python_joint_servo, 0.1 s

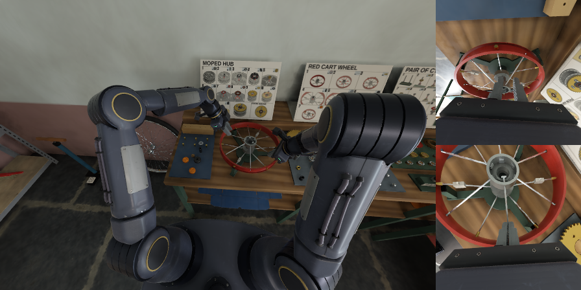R joints -36 36 -57 115 60 36 -121, 480 -209 81, 35 28 -89, 84 -52 16, 2. L joints -7 45 13 78 -1 52 99, 558 -3 140, 5 -49 -87, 99 -8 10, 21. Torso joints 480. Base. Head 5 52. Camera 48 6 679, 61 5 -79, 9 -100 0
right.servo_j([-0.630, 0.622, -0.994, 2.002, 1.041, 0.624, -2.116])
right.gripper.move(0.002)
left.servo_j([-0.123, 0.791, 0.222, 1.355, -0.018, 0.914, 1.735])
left.gripper.move(0.021)
torso.move(0.480)
base.move(0.000, 0.000, 0.000)
head.move(0.087, 0.906)

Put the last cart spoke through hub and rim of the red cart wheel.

right.servo_j([-0.618, 0.614, -0.994, 2.007, 1.037, 0.626, -2.128])
right.gripper.move(0.000)
left.servo_j([-0.053, 0.727, 0.230, 1.488, 0.049, 0.760, 1.755])
left.gripper.move(0.018)
